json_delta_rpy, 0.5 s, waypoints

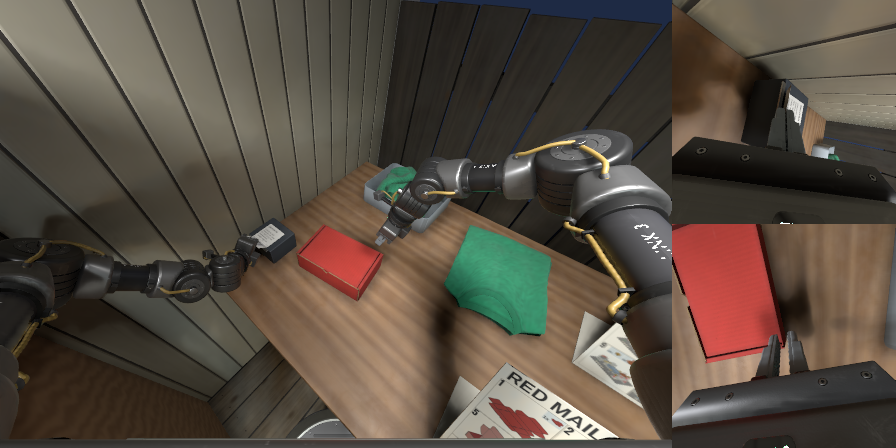R 624 -141 132, 17 25 -95, 83 -56 0, 13. L 636 270 96, 86 -2 -52, 46 -41 79, 0. Base. Head 0 48. Camera 128 1 745, 67 0 -74, 0 -100 0

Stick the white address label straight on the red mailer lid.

{"right": {"position": {"x": 0.7, "y": -0.1, "z": -0.5}, "rotation": {"roll": 0.0, "pitch": 0.1, "yaw": 0.0}}, "left": {"position": {"x": 7.6, "y": -8.3, "z": 35.4}, "rotation": {"roll": 0.0, "pitch": -0.1, "yaw": 0.0}}}
